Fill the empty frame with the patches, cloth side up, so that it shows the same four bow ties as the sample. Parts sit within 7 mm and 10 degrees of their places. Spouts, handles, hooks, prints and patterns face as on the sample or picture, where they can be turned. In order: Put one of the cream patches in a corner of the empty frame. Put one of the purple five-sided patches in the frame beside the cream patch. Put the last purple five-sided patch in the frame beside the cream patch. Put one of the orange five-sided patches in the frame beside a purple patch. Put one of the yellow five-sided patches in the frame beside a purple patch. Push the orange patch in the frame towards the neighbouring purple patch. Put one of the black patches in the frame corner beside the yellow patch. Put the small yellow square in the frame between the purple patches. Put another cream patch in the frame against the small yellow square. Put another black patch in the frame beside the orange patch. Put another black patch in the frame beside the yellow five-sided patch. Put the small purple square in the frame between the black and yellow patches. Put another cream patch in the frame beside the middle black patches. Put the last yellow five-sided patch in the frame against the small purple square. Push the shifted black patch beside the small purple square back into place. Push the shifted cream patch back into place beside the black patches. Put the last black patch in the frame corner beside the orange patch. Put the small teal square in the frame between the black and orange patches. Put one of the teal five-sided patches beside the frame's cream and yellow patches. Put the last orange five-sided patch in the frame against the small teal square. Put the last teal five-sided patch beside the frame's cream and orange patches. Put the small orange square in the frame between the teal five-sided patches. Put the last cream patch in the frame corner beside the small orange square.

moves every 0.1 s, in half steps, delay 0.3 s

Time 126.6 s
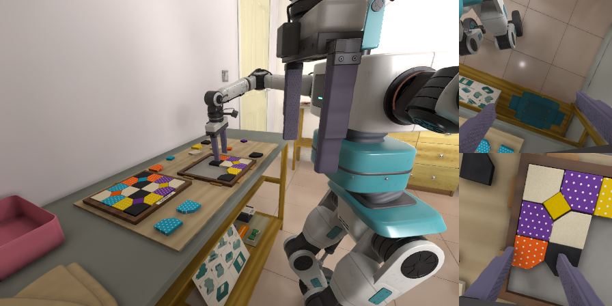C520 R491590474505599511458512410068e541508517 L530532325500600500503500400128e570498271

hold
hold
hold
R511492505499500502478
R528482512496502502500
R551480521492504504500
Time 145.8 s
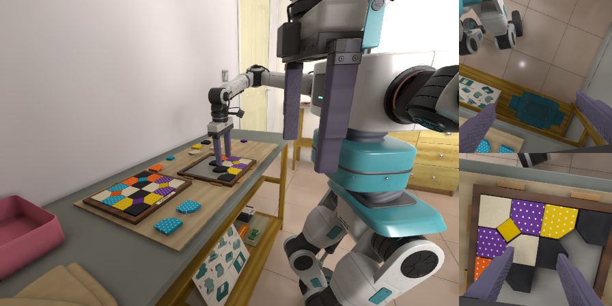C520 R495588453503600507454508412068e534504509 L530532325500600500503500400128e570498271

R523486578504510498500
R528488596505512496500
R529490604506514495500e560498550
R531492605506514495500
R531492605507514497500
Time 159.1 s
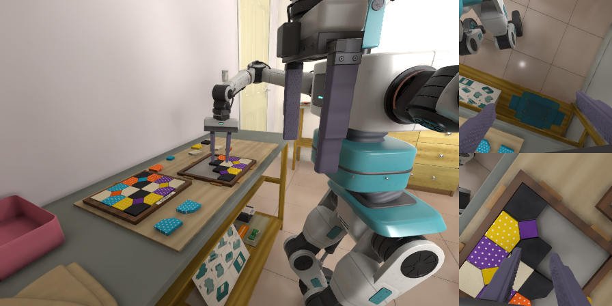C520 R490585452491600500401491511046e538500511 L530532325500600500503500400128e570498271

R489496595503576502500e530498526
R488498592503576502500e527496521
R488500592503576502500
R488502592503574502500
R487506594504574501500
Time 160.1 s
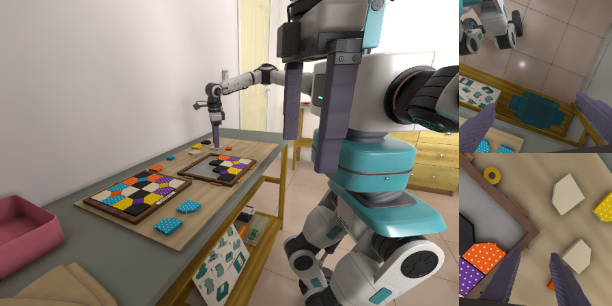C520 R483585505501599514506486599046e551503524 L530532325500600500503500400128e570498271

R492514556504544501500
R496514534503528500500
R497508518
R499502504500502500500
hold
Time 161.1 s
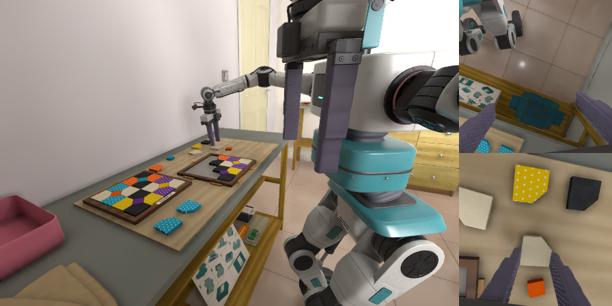C520 R481589521508599515547483587046e548505523 L530532325500600500503500400128e570498271

R500524500
R500520500
R500512500
R500508500500500500467
hold
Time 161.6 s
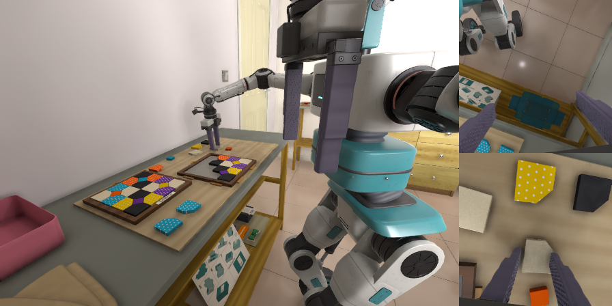C520 R481595521508599515546483587046e547508522 L530532325500600500503500400128e570498271

hold
hold
hold
hold
R500516497
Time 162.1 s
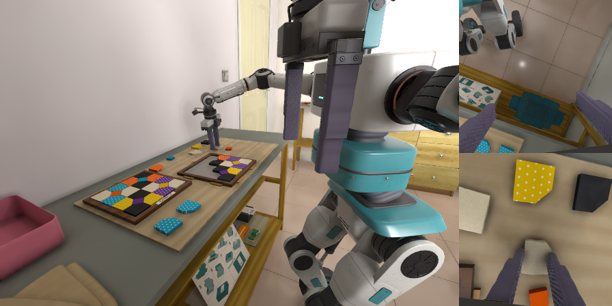C520 R481594521508598516546482587015e547508522 L530532325500600500503500400128e570498271

R500506497
R499492494497498500500
R498468482500490500500
R497446466502478501500
R496454458503470500500
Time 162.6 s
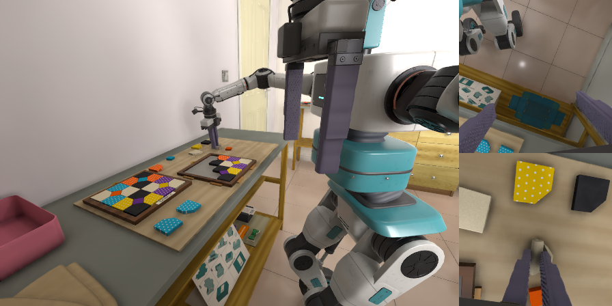C520 R481594521508598516546482587013e547507522 L530532325500600500503500400128e570498271

R496482475
R497498493
hold
hold
hold
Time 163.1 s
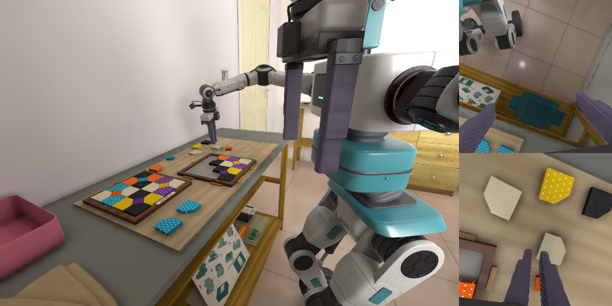C520 R480585514506598519531480593013e547504521 L530532325500600500503500400128e570498271

R500500500500500500537
hold
hold
hold
hold
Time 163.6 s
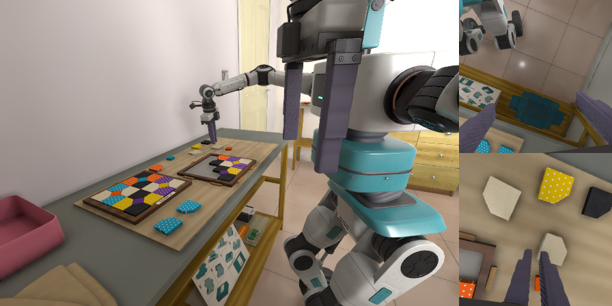C520 R480585514506598519531481593013e547504522 L530532325500600500503500400128e570498271

hold
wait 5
R500500503500510500496
R501498506498522499500
R501498508498540499500
R501500513500554500500
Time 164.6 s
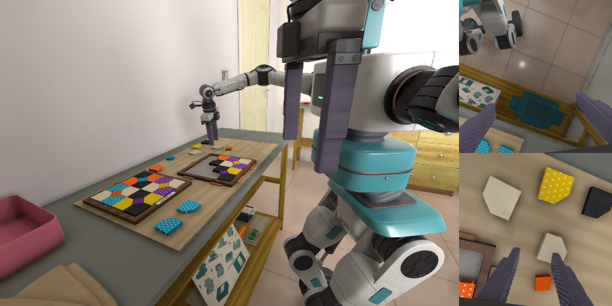C520 R480585514506598519532481593050e547504521 L530532325500600500503500400128e570498271

R500502514500566500500
R501502516500572500500
R503502517500574500500
R504504518499574502500
R503504517500574503500
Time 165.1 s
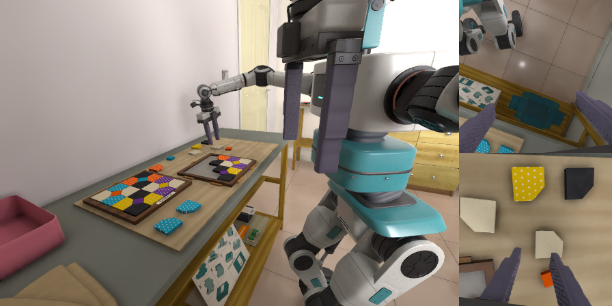C520 R480585518515598512576481562046e544505519 L530532325500600500503500400128e570498271

R502504518502576501500
R500506517500576500500e500502497
R501508516500574500500
R501506516502568501500
R502508514502560501500
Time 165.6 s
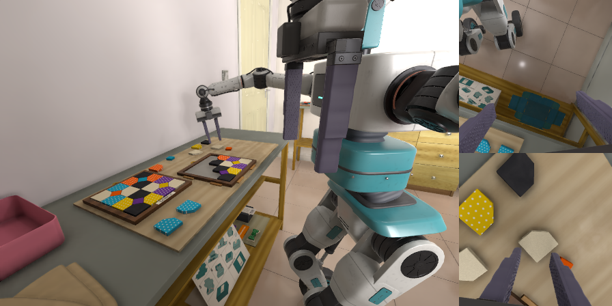C520 R481586522518598501598482504046e543507519 L530532325500600500503500400128e570498271

R500506510499544502500
R500506507500528500500
R500504503500514500500
hold
hold
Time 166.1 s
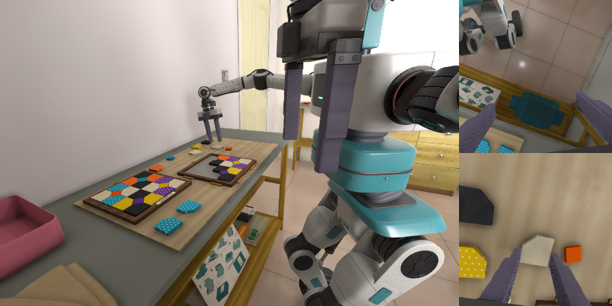C520 R482588525515599491586483452046e545509520 L530532325500600500503500400128e570498271

hold
R500498500500490500500
R500498500500476500500
R501498498502458501500
R502500497503444500500
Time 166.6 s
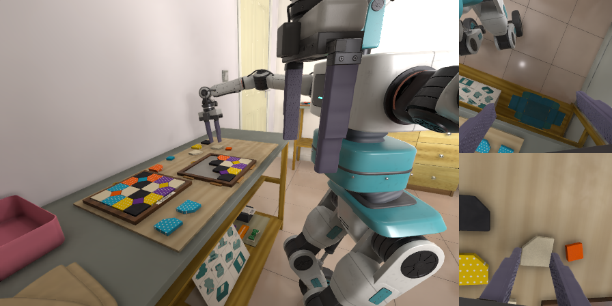C520 R482589526515599491585483450046e545509521 L530532325500600500503500400128e570498271

R502498497501432498500
R501498496500424500500
R501500496500422500500
R502500497500422500500e507490505
R501500496500422500500
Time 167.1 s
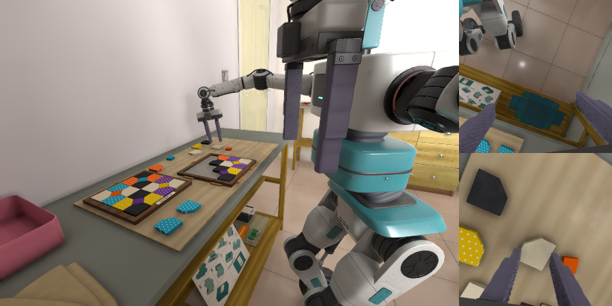C520 R482588525517598500598483496046e544508520 L530532325500600500503500400128e570498271

R501500496500424500500
R501500498500428500500
R501502498498436499500
R500502497498454499500
R501500498500470500500
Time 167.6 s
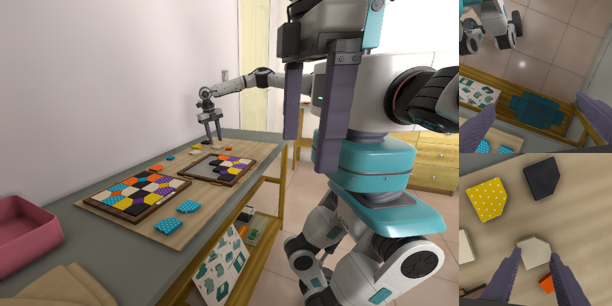C520 R482588524513598512575483563046e548506522 L530532325500600500503500400128e570498271

R501500498
R500500500500496500500
hold
hold
R500510497
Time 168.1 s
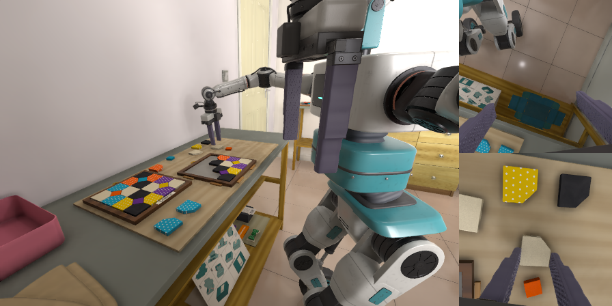C520 R482588523509598515552483584046e549506524 L530532325500600500503500400128e570498271

R500520497498502499500
R500526497
R500528497
R500524500
R500520500
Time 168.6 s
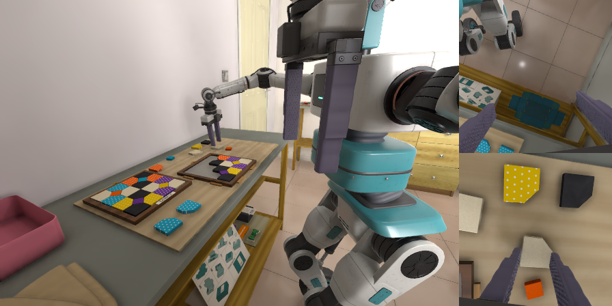C520 R482591523509599514552483584046e548508523 L530532325500600500503500400128e570498271

R500512500
R500508500500500500467
hold
hold
R500508500499500502500
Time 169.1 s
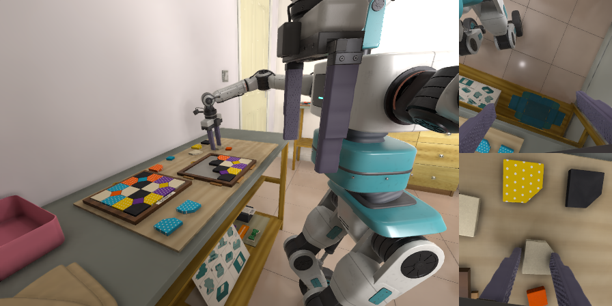C520 R482595523509598515552483584046e548509523 L530532325500600500503500400128e570498271

hold
hold
R498512496
R498502496496500502493
R497488493497498500500e504488501
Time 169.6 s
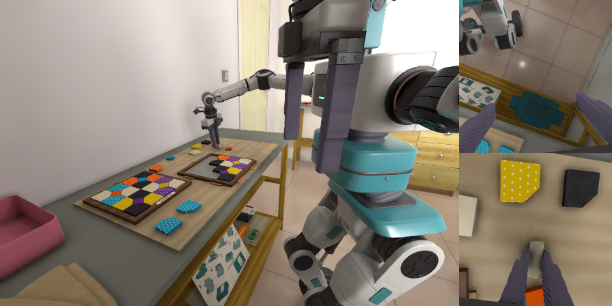C520 R483595524509598516552482583019e548509523 L530532325500600500503500400128e570498271

R496464482497490500500
R496444470501480498500
R494448449504466498500
R489462429507450497500
R488478413508440499500
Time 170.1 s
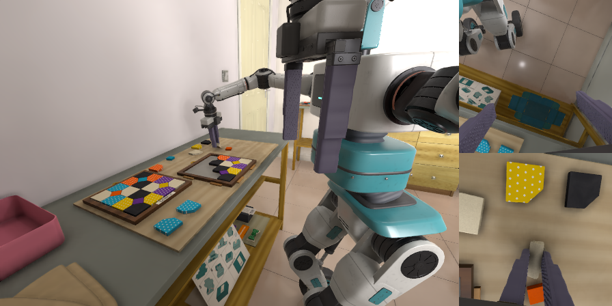C520 R482590521508599515548483586019e548506523 L530532325500600500503500400128e570498271

R487492405508434499500
R488500403508432499500e472482470
R488502403507432500500
R486500402506432502500
R487500400506432502500
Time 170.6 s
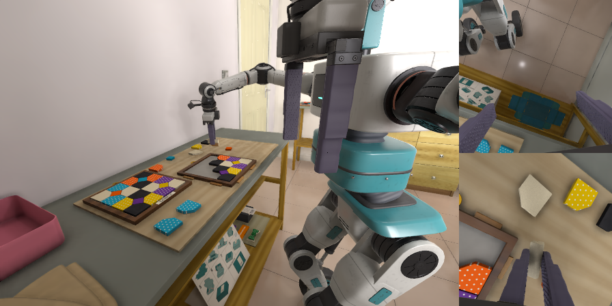C520 R479582499499597525498475597019e543501517 L530532325500600500503500400128e570498271

R486500402505432503500
R488500403505432506500
R488502410504438505500e481490472
R489502421504444505500
R493506441502458504500
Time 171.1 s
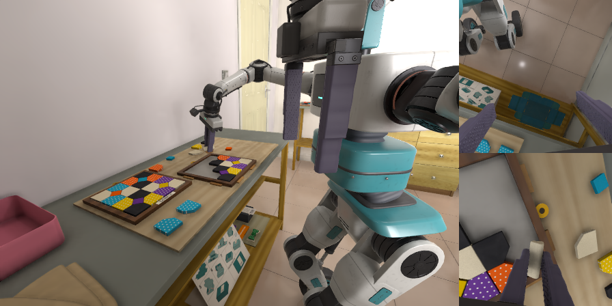C520 R475582472480595525441468574019e536498509 L530532325500600500503500400128e570498271

R495510462500474503500
R497508483499488502500
hold
hold
hold
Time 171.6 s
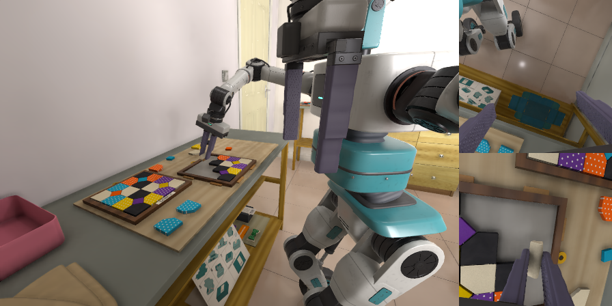C520 R473584456468593517418464544019e533498504 L530532325500600500503500400128e570498271

R502528501
R504550501500502497500
R508540499493500485500
R511518495487500474500
R507510497483500468500
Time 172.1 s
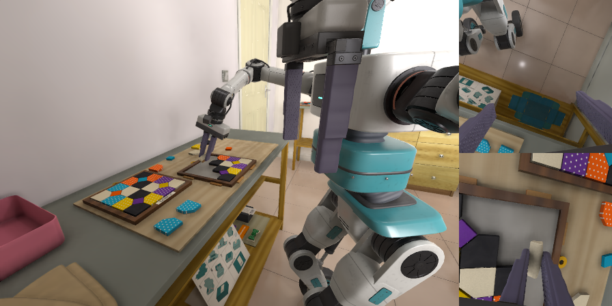C520 R474588456468593517418464544019e532501504 L530532325500600500503500400128e570498271

R499512502483500468500
R496512502489500480500
R499514502496500492500
hold
R500498500500500500540
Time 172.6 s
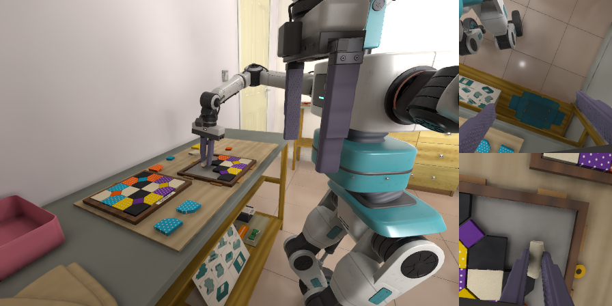C520 R474591455491599505412489547019e531504504 L530532325500600500503500400128e570498271

R500498500500500500540
R498498499500500500540
R500500500500500500540
R500500500500500500540
R500500500500500500528
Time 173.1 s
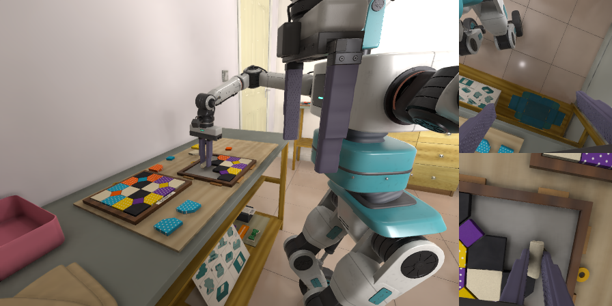C520 R474593455492600504412491547019e530505504 L530532325500600500503500400128e570498271

hold
hold
hold
hold
R500498500498500499500
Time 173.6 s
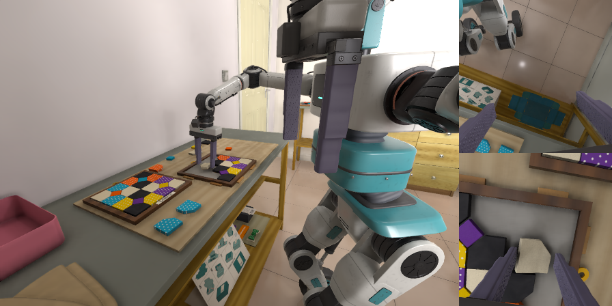C520 R474593455492600504412491547065e530505504 L530532325500600500503500400128e570498271

R504488498496500492500
R507480497493500485500
R505484496494500488500
hold
hold
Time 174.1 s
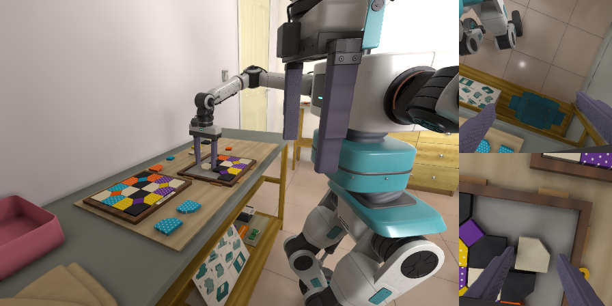C520 R475590455498600501412498547068e530505503 L530532325500600500503500400128e570498271

hold
R487498508502500504500
R474494516506500509500
R461492521508500516500e499484494
R455494525509500519500e499484494
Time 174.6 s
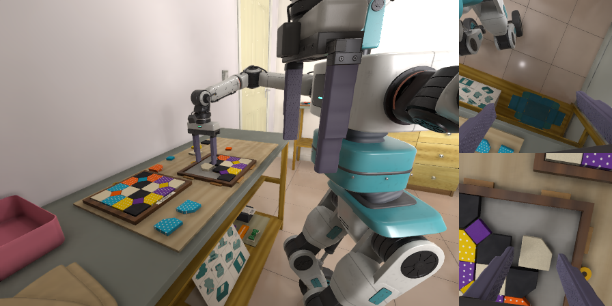C520 R475590455500600500412500547068e530505503 L530532325500600500503500400128e570498271

R467506518508500513500e498498496
R485518511504500508500
R495520504
R500514500
R507506497500498500500
